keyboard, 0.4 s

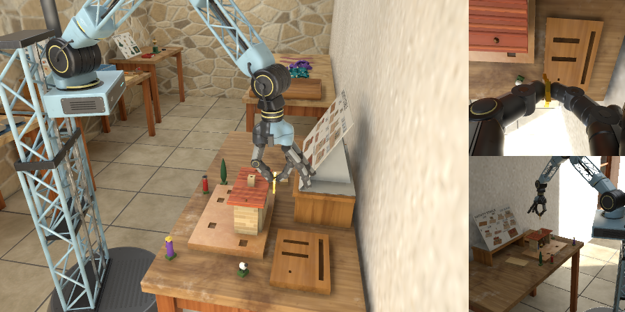R 110 507 886, 7 100 -2, 98 -7 -20, 1, tips 0 -13 175, 30 107 171, 0 11 177, -30 95 177. Camera 789, -1 45 90, 100 2 0

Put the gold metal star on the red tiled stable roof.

> a33 r3 w89 e1 x1
